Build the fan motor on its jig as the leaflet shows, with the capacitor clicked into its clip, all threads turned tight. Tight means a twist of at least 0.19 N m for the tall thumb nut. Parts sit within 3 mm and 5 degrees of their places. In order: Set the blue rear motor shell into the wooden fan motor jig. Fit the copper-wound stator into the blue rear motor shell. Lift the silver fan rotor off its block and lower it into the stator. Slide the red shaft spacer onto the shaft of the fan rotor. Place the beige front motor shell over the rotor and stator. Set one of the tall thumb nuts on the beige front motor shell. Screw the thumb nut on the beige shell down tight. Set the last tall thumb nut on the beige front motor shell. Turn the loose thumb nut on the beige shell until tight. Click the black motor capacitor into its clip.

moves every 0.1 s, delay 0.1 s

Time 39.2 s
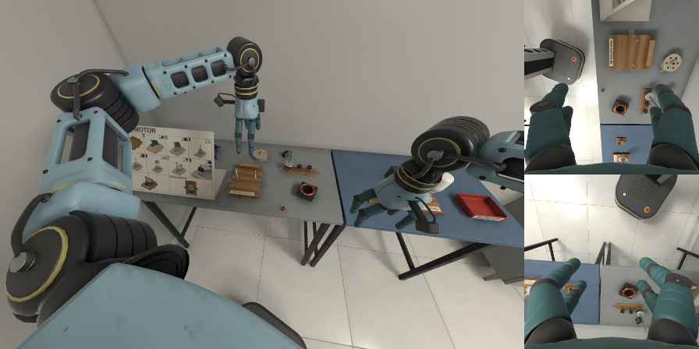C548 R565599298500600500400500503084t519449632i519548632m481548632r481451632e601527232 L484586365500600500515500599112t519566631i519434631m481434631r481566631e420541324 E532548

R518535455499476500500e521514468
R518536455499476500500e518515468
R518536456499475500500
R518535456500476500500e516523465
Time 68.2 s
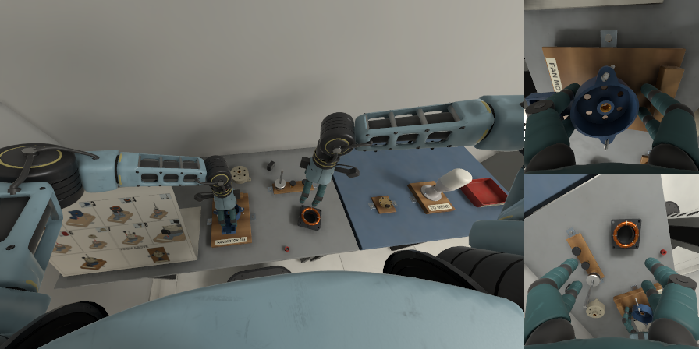C558 R533622313499600500472500404089t519447631i519553631m481553631r481447631e601541289 L465654304501599485488515598080t519547631i519451631m481451631r481546631e402564284 E492557

hold
Lm500498500
hold
L499499497503500500500i500499500
L499499497506500500500t500499500i500501500m500500501r500498500
L499499497509500501500t500493500i500511500m500510500r500489500e497493500
L499498497510500501500t500485499i500523499m500523499r500477498
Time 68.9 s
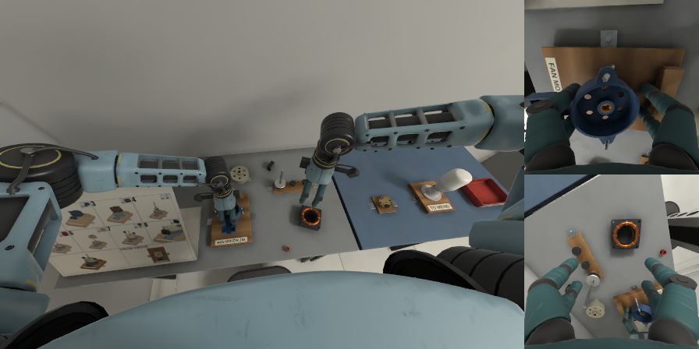C558 R533622313499600500472500404089t519447631i519553631m481553631r481447631e601541289 L465654304501599488487512599078t519546631i519452631m481451632r481546631e402563284 E492557

L500498498511500501500t500478497i500534495m500534495r500466494
L500498500511500501500t500505500i500497500m500498499r500507500
L499499501511500501500t500510500i500492500m500493499r500510500
L499499501510500501500t500511501i500490500m500492500r500511500
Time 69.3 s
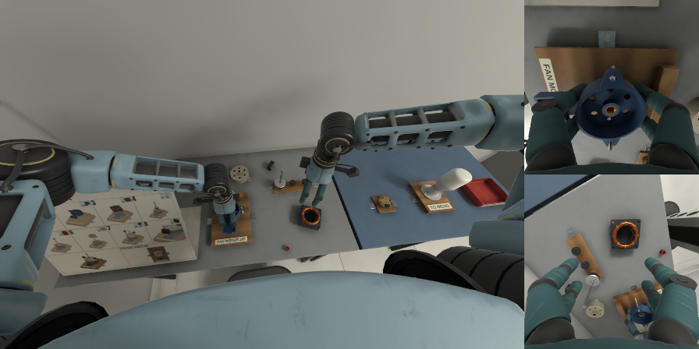C557 R533621313500600500472500404089t519447631i519553631m481553631r481447631e601541290 L465654304500600501487499599062t519539631i519461631m481460631r481539631e401561285 E492557

L499499499510500501500t500505500i500492500m500493500r500507500
L500499498510500501500t500500501r500501500
L500499497511501501500t500498500i500496499
L500499497510501501500t500501500i500494499m500495499r500501500
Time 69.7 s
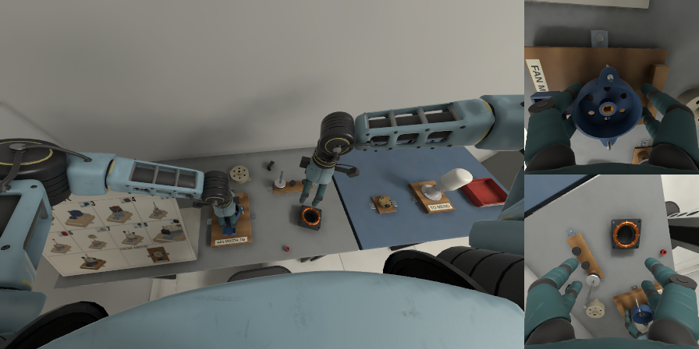C558 R533621313500600500472500404089t519447631i519553631m481553631r481447631e601541289 L465653305498599512487488598076t519546631i519454631m481454631r481547631e401561284 E492557

Lt500501500i500494499r500501500
L499500498t500504500i500491499m500492499r500503500
L499500498501500500500i500491499
L499500498t500504500i500489499m500490499r500504500
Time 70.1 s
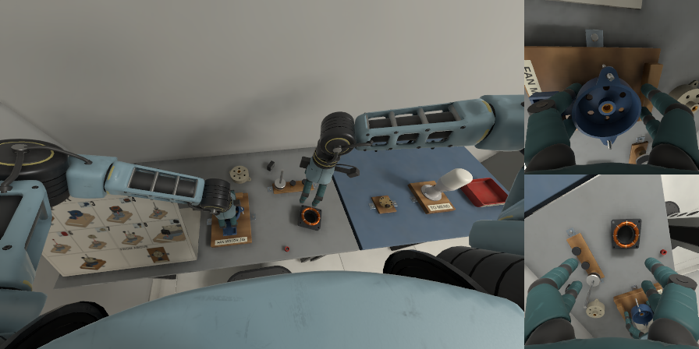C558 R533621313499600500472500404089t519447631i519553631m481553631r481447631e601541289 L465653305498598519488481597078t519547631i519453631m481453631r481547631e401561284 E492557

L499500498i500489498m500491499
L499500498499500500500t500504500i500488498m500489499r500505500
L499500498i500489498
L499500498t500504500i500487498m500489498r500505500
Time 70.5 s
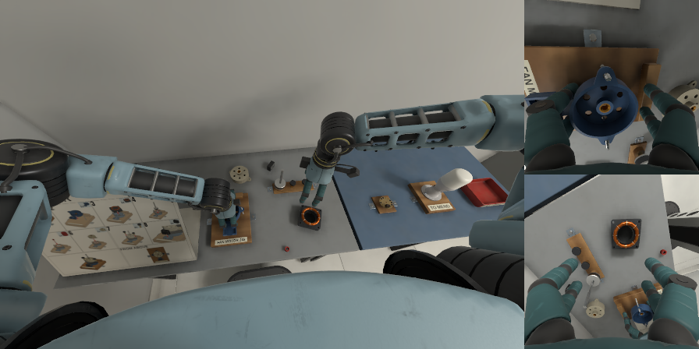C558 R533621313499600500472500404089t519447631i519553631m481553631r481447631e601541289 L465653306498598519488481597087t519551631i519448631m481447631r481551631e401561284 E492557

L499500498
L499500498t500504500i500487497m500490498r500505500
L499500498499500500500m500491498
L499500498t500505500i500488497m500490498r500504500
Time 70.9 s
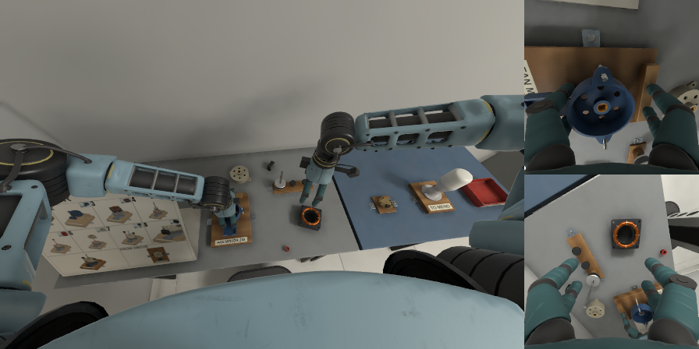C558 R533621313500600500472500404089t519447631i519553631m481553631r481447631e601541289 L465653306498598519488481597098t519555631i519442631m481441631r481555631e401561284 E492557

L499500498i500489497r500503500
L500500499499501500500t500504500i500489497m500491498r500504500
hold
L500500498
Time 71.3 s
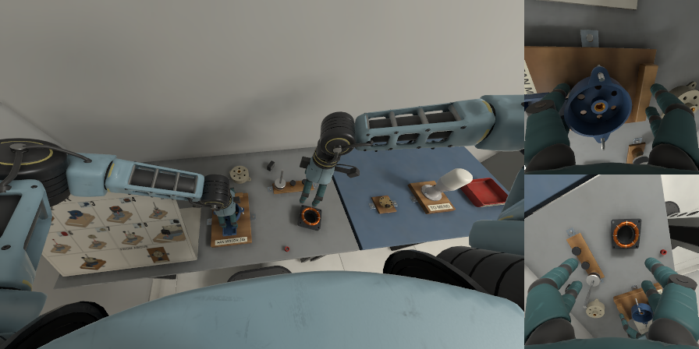C558 R533621313500600500472500404089t519447631i519553631m481553631r481447631e601541289 L465653307498598518487482598109t519560631i519435631m481435630r481560631e401561284 E492557

L499500498i500495498m500497499
Li500497498m500499499
Li500498498m500500499
Li500499499m500501500
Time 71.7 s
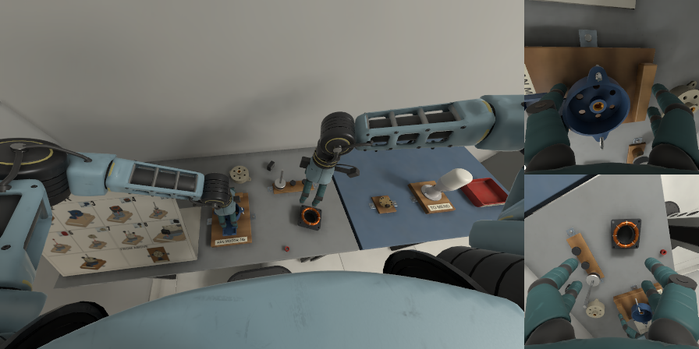C558 R533621313500600500472500404089t519447631i519553631m481553631r481447631e601541289 L465653308498598517488483598112t519562631i519432630m481433630r481562631e401561284 E492557

Li500499499m500501500
Li500500499m500502500
Li500501500
Lm500502501
L499500499i500500501m500502501
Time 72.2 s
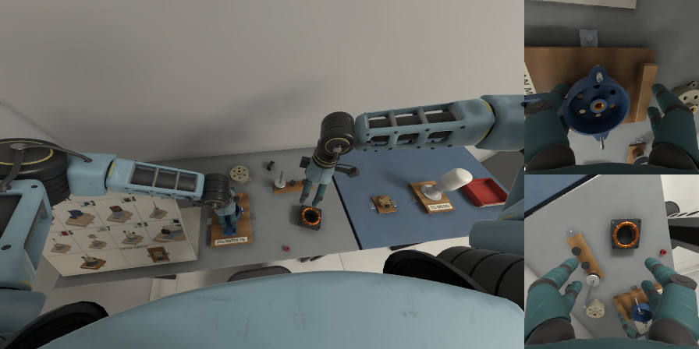C558 R533621313499600500472500404089t519447631i519553631m481553631r481447631e601541289 L465653308498599517488483598110t519562631i519435630m481435630r481562631e401561284 E492557

L499500500m500502501
Li500501500m500502501
L499500501i500501500m500503501
Li500502500
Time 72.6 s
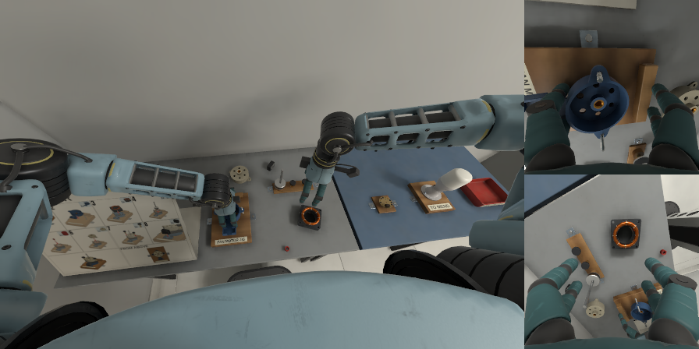C558 R533621313499600500472500404089t519447631i519553631m481553631r481447631e601541290 L464653308498599517488483598110t519562631i519436630m481436631r481562631e401561284 E492557

hold
Li500502501m500503501
hold
Li500502501m500504501
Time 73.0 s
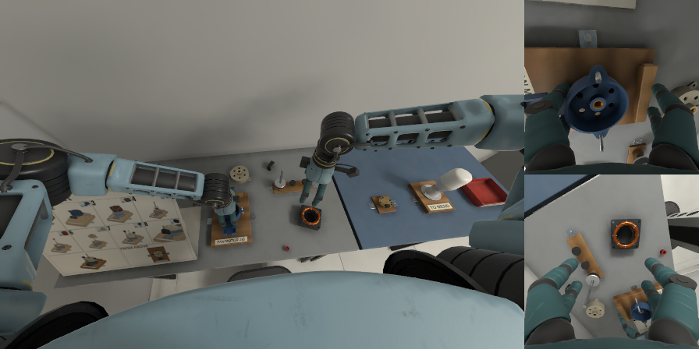C557 R533621313499600500472500404089t519447631i519553631m481553631r481447631e601541290 L464653308498599517488483598109t519562631i519436630m481437631r481562631e401561284 E492557

hold
Lt500502500i500501501m500502501r500502500
Li500500501m500501501
L500500500t500504500i500498501m500499501r500504500
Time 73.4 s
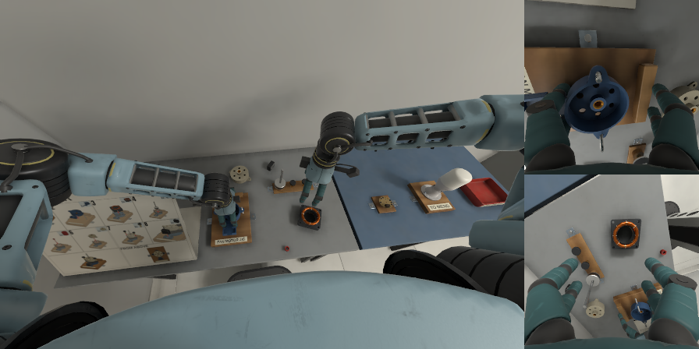C557 R533621313500600500472500404089t519447631i519553631m481553631r481447631e601541290 L464653308498598517488483598110t519563631i519436631m481437631r481563631e401561284 E492557

L500500500499500500500m500499501e502496502
L500500500i500499501m500499501
Li500499500m500499501
hold
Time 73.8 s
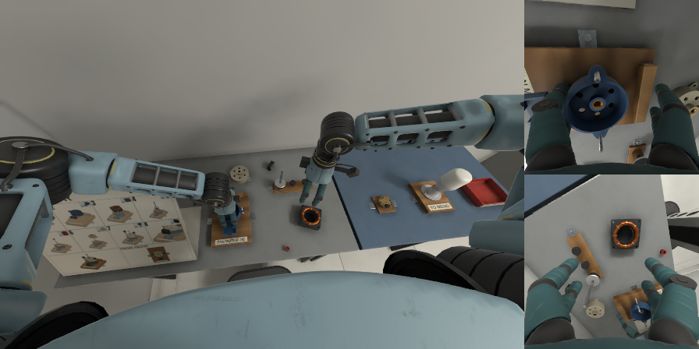C558 R533621313500600500472500404089t519447631i519553631m481553631r481447631e601541290 L465654308498599516488484598112t519566631i519434631m481434631r481566631e402560285 E492557

hold
Lm500501500
L499500500
R497501497501500501500t500508500i500493500m500493500r500507500
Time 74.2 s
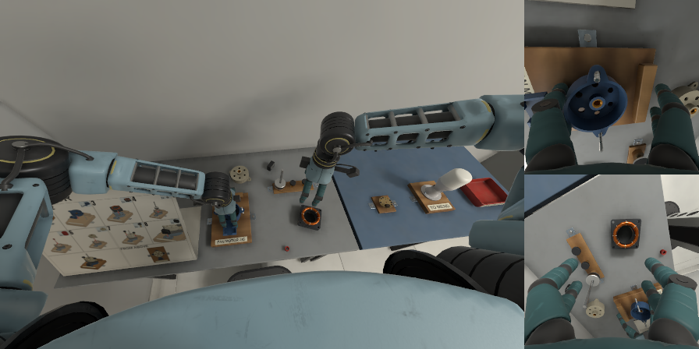C557 R533621313500600500472500404089t519447631i519553631m481553631r481447631e601541290 L465654308498599516488484598112t519566631i519433631m481433631r481566631e402560285 E492557

R488505491502501504500t500511500i500489500m500489500r500511500 Li500501500
R477510482504501508500t500511500i500489500m500489500r500511500 Lm500502500
R465516473506502513500t500511500i500489500m500489500r500511500
R456520466507503517500t500511500i500489500m500489500r500511500 Li500502500
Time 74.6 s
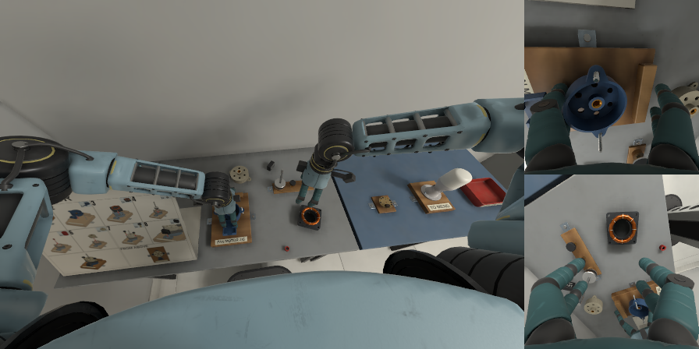C558 R527624309493600504471502404067t519459631i519542631m481542631r481458631e600542291 L464654308498599516488484598112t519566631i519433631m481433631r481566631e401560285 E492557

R451523461507504519500t500510500i500489500m500489500r500511500 Li500502501
R449524459508504520500t500507499i500489499m500489499r500511499e483523518 Lm500502501
R448524459508504520500t500501500i500499500m500499500r500501500 Li500502501
R448524459508504520500t500510498i500485497m500485497r500515497 L499500499500500499500
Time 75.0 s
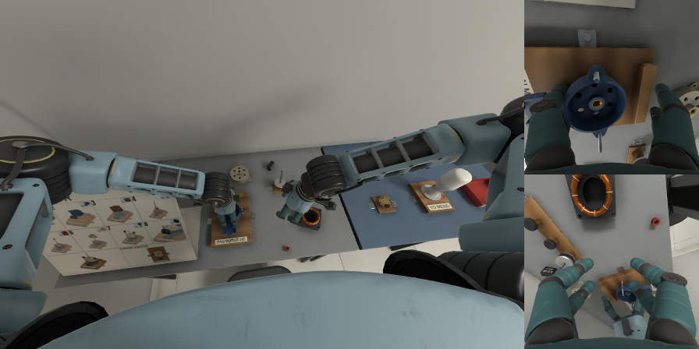C557 R513631299476596513466504406047t519469631i519531631m481531631r481469631e597548295 L464654308498599516488484598112t519566631i519433631m481434631r481566631e402560285 E492557

R447523462508503519500t500501500i500499500m500499500r500501500e475561512
R448522468508503517500e475572503
R453519479506503514500t500496501i500505501m500505501r500495501e474562500 L500499499500500500500i500502501
R459516490505502509500e472544502
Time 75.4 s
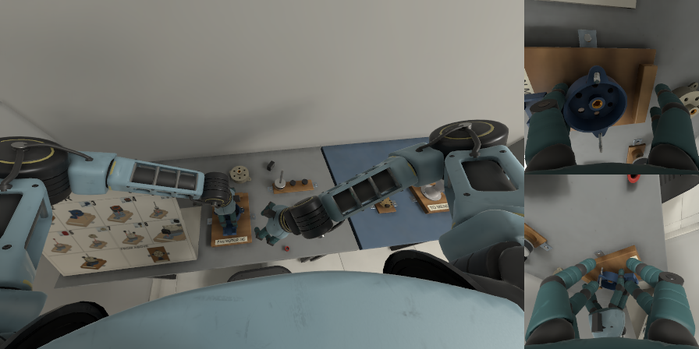C557 R494640287457587522462505408042t519471631i519529631m481529631r481471631e586570300 L464654308498599516488484598112t519566631i519434631m481434631r481566631e401560285 E492557

R464514500504502505500e470527506
R467513506e469518507 L500500500
R469513510503501501500e470513507
R473511510
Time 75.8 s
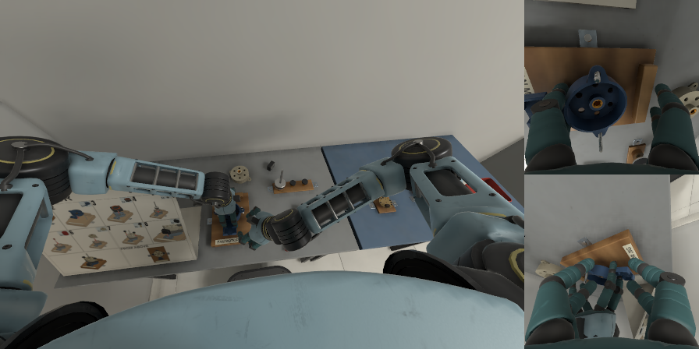C557 R482644289454585526460506409045t519470631i519530631m481530631r481470631e576578302 L465654308498599516488484598112t519566631i519434631m481434631r481566631e402561285 E492557

R479508508
R486505505
R492503503
Li500503500
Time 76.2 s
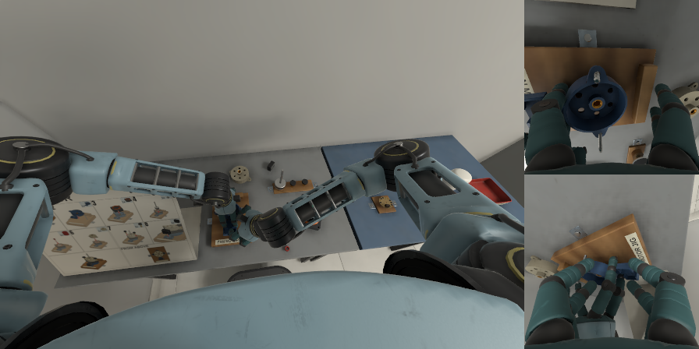C557 R477647291454584527460508409045t519470631i519530631m481530631r481470631e570580303 L465654308498599516488484598112t519566631i519434631m481434631r481566631e402561285 E492557

R499501500
hold
R499500499
hold
Li500501501
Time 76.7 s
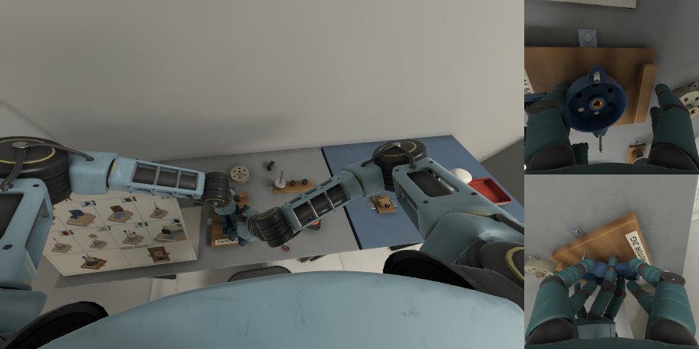C557 R476647291454584527460508409045t519470631i519530631m481530631r481470631e570580303 L465654308498599516488484598112t519566631i519435631m481434631r481566631e402561285 E492557

hold
hold
R500503502
R500506504
R500508504
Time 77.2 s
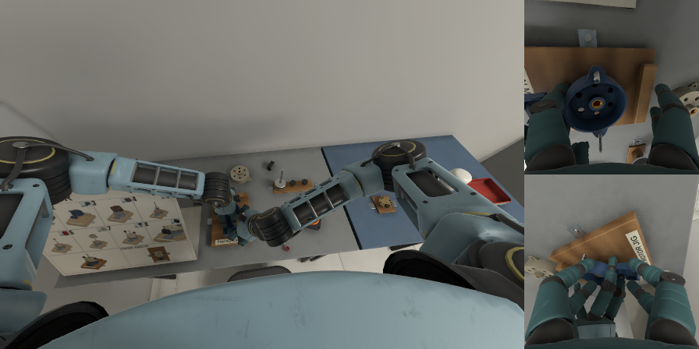C557 R476648292454584527460508409045t519470631i519530631m481530631r481470631e570580303 L465654308498599516488484598112t519566631i519434631m481434631r481566631e402561285 E492557

R500508503
R501508501
R500507499 L499499499i500501501
R500507499
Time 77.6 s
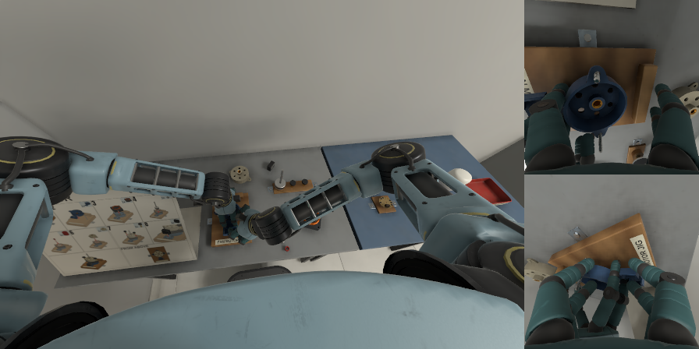C557 R476651293454584527460508409045t519470631i519530631m481530631r481470631e570581302 L465654308498599516488484598112t519566631i519434631m481434631r481566631e402561285 E492557

R500506499 L498500498
R500505499
R500504499
R500504499 L499498499
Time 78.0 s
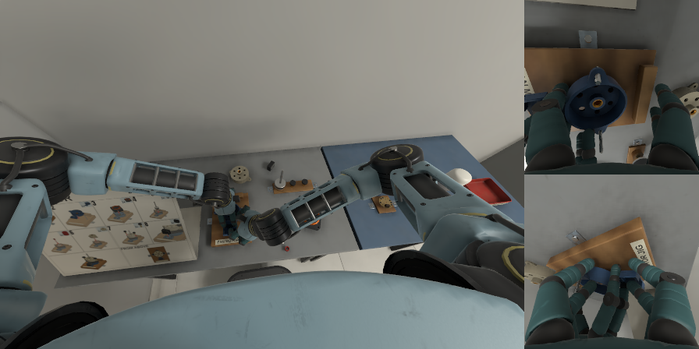C557 R476652293454584528460508409045t519470631i519530631m481530631r481470631e570582301 L464654308498599516488484598112t519566631i519434632m481435631r481566631e401561285 E492557

L499497499
L499496499
L500495499
R500502499 L500493500
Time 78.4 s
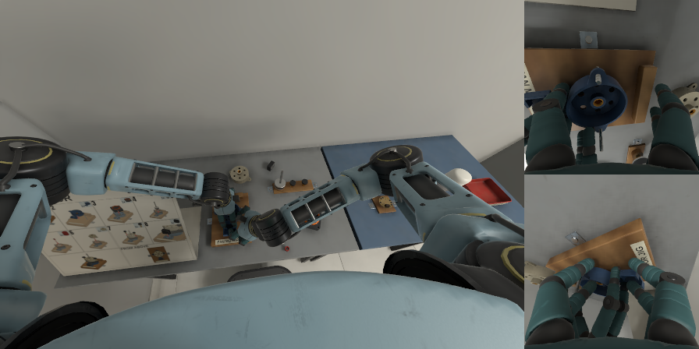C557 R476653293454584528460508409045t519470631i519530631m481530631r481470631e570583301 L464653308498599516487484598112t519566631i519435632m481435632r481566631e401560285 E492557

Rr500499500 L500493500i500500499m500499500
L500493500
L500493499i500499499
L500493499
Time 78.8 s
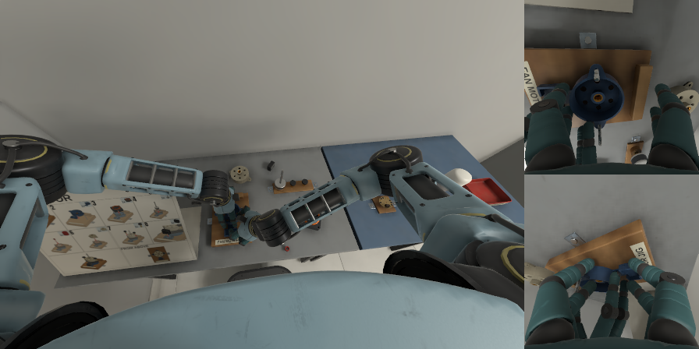C558 R476653292454584527460508409044t519470631i519530631m481530631r481469631e570583301 L464651308498599516488484598112t519566631i519435631m481434632r481566631e401559284 E492557

Ri500501500 L501493499
L501494499
L501494499
hold
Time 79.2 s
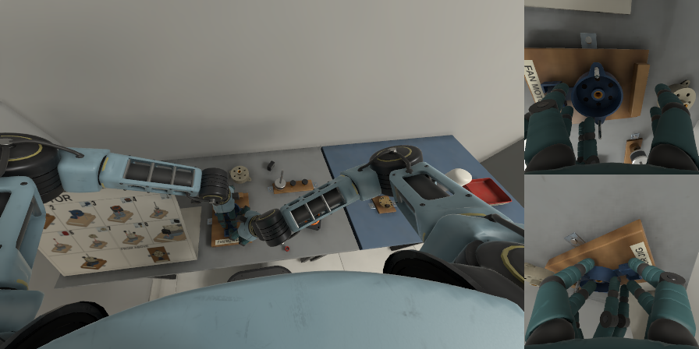C558 R476653293454584527460507409044t519470631i519530631m481530631r481469631e570583301 L464649308498599516488484598112t519566631i519435631m481434632r481566631e400558284 E492557

hold
Ri500501500
Ri500502500
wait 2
R503492498e502492504
R508483496
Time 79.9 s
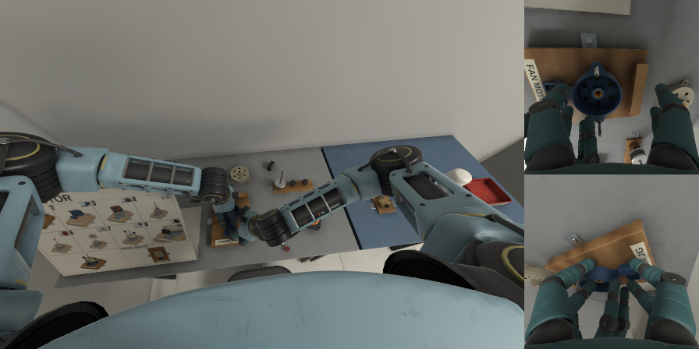C558 R476653292454584527460507409046t519470631i519531631m481530631r481469631e570582301 L464648308498599516488484598112t519566631i519435631m481434632r481566631e400558284 E492557

R517476493499500499500i500499500
R527474489498500498500i500499500 L500496500
R540473485497500496500e534478496 L500483505499502500500
R551474484496500494500t500494500i500505500m500506500r500495500e542472492 L500468512499505500500t500494500i500506500m500506500r500494500
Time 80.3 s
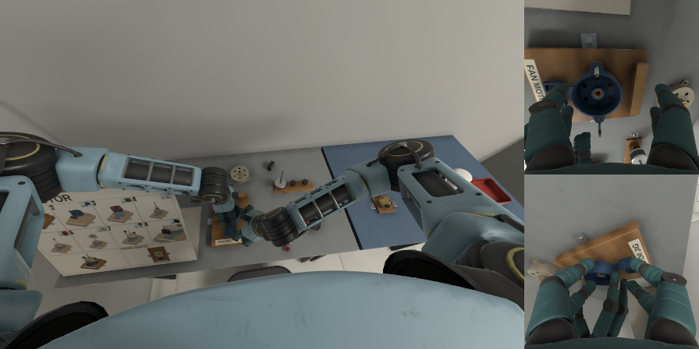C558 R482646290455585526460507409045t519470631i519531631m481530631r481469631e577577301 L464648308498599516488484598112t519566631i519435631m481434632r481566631e400557284 E492557

R559478491494499490500t500482500i500517500m500518500r500483500 L500454523498507500500t500488500i500512500m500512500r500488500
R562485500493497487500t500478500i500522500m500522500r500478500 L498446531498509500500i500512500r500488500
R563491511492496484500i500518500r500482500 L494443537497509500500t500490499i500511500m500510499r500489500
R563495517492496482500e542462478 L488443538497510500500t500491499i500504499m500509499r500490499
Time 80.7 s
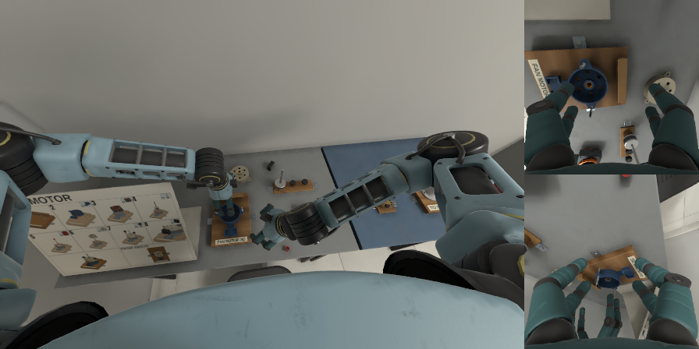C557 R498640288462590521461506408072t519455632i519543632m481543632r481457631e589569298 L464636314499599514494486599096t519556632i519444631m481443632r481557631e398551284 E492557

R563497522492496481500e533467477 L477446534497510500500t500496500i500504500m500503500r500496500
R562499523492495481500e528472477 L464450529498511500500t500496500i500504500m500504500r500496500
R562501524492495480500e524477479 L452456521498511500500t500494501i500510501m500508501r500492501
R559504524492495481500 L443462514498510500500t500498500i500503500m500503500r500498500
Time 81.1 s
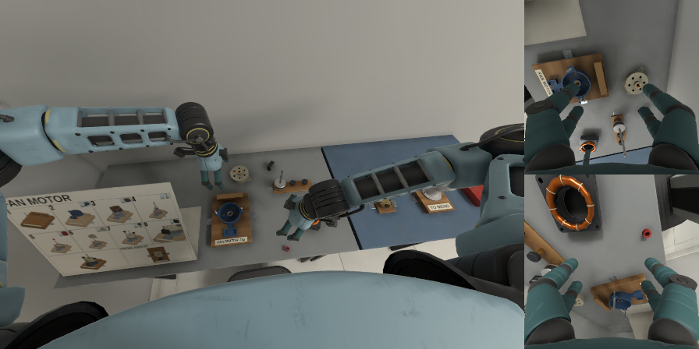C558 R522639295482598510468504405090t519447631i519553631m481552631r481447631e603556288 L456616327501599510507489599082t519549631i519450631m481450631r481549631e392542278 E492557

R549511519493497484500 L438468508498510501500t500491500i500513500m500513500r500486500
R535517514495498488500 L434472505497509501500t500502499i500498499m500498499r500502499
R521519508 L433475503497509501500t500503500i500497500
R510516504499500496500 L432476502497509501500t500505500
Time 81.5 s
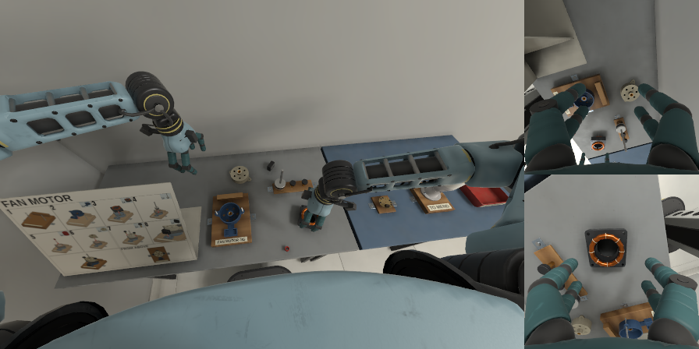C557 R537643301498600502472502404090t519447631i519553631m481553631r481447631e606555286 L436606331502600508518492598070t519544631i519458631m481457631r481542631e383541268 E492557

R503510501e497509502 L433476501498510501500r500504500
R501505499499501499500e500508500 L433475501498510502500e486496477
R500502499 L433475502498509502500
R500501499 L433475502497509502500
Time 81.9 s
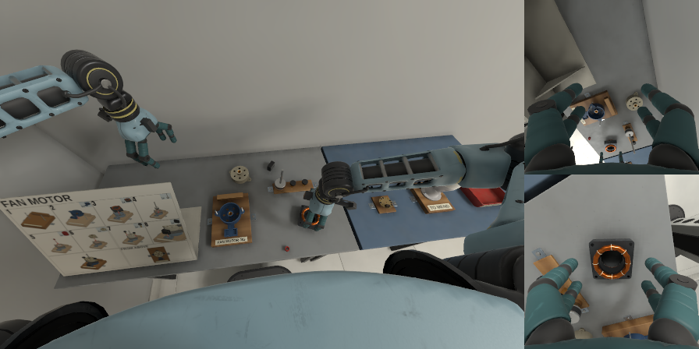C558 R539646301500600501472501404090t519447631i519553631m481553631r481447631e606557286 L414597331502600505529495595078t519547631i519453631m481453631r481548631e377540260 E492557

R501501499499501501500 L436477502497509502500
L440478502497508502500
L453483501498506502500
L469488500498504502500
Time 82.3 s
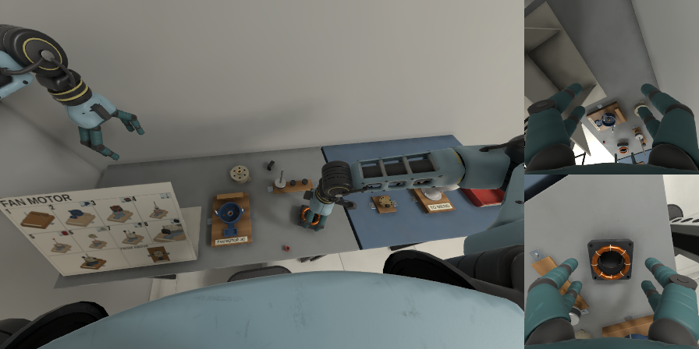C558 R539646301500600500471500404090t519447631i519553631m481553631r481447631e606557285 L393590332502600502538498592079t519547631i519453631m481453631r481548631e376539256 E492557

R500500500 L484494499
hold
hold
hold
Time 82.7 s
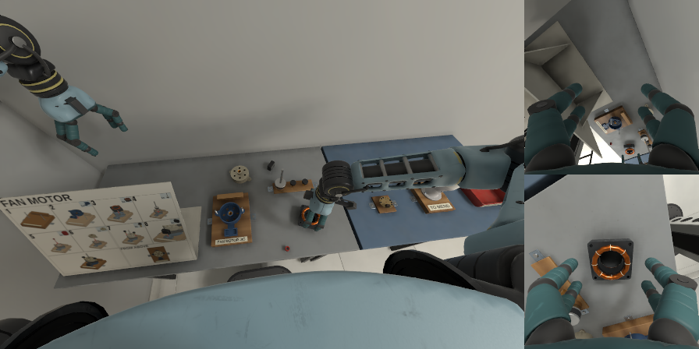C558 R539646302500600500471500404090t519447631i519553631m481553631r481447631e606557286 L387587332501600500541500591079t519547631i519453631m481453631r481548631e376539256 E492557

hold
R501504499500499500500
R502508499500498500500
R502512499
R501513499500498500500
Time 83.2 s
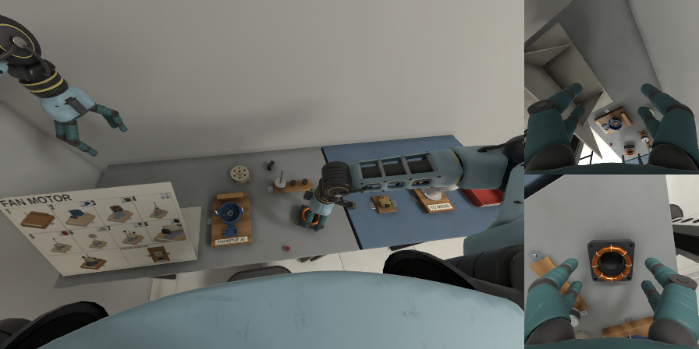C558 R539648302500600500472500404090t519447631i519553631m481553631r481447631e606558286 L387588332500600500541500591079t519547631i519453631m481453631r481548631e376539256 E492557

R501515499
R500517499
R500519499
R501520499
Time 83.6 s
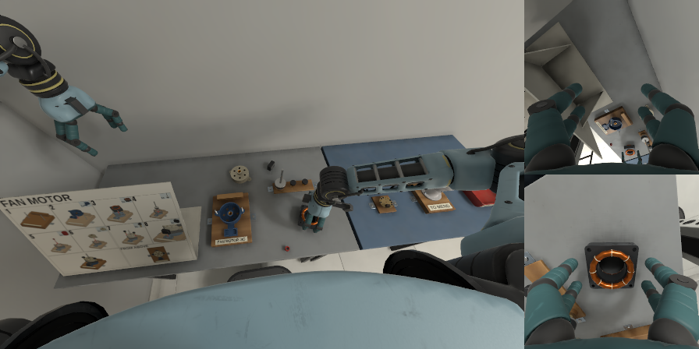C558 R539654302500600500474500404090t519447631i519553631m481553631r481447631e604560287 L387588332500600500541500591079t519547631i519453631m481453631r481548631e376539256 E492557

R500517499
R501514499
hold
hold
